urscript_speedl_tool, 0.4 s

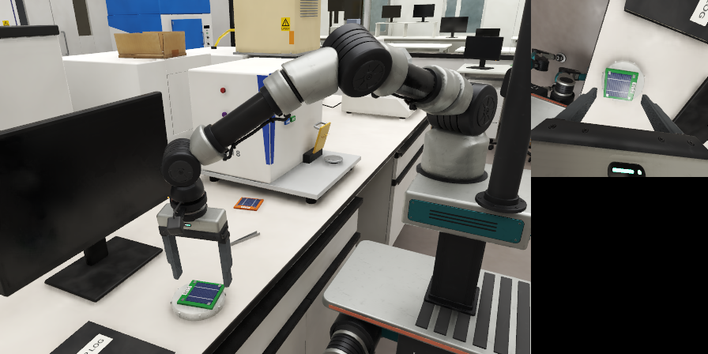R -148 514 719, 3 99 13, -97 0 26, 104. Camera 574, -1 37 93, 100 2 0

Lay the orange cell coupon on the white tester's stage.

speedl(in_tool([-0.222, 0.018, 0.007, 0.00, 0.00, 0.00]), a=5)
rq_move(48)
